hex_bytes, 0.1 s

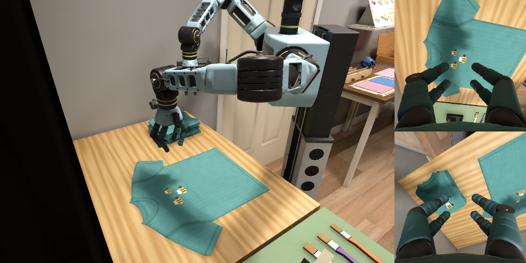R -30 394 1049, 0 100 1, 12 1 -99, 39, tips 19 -28 131, 19 28 131, -19 28 131, -19 -28 131. L -89 454 714, 1 100 0, 74 -1 67, 39, tips 19 28 130, 19 -27 130, -19 -27 130, -19 27 130. Base. Camera 651, 0 50 87, 100 0 0

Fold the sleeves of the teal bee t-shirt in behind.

83685885D8018047C399880080080080080080080080080080080080081B7D784F8037FD8D898F800800800800800800800800800800800800800800800
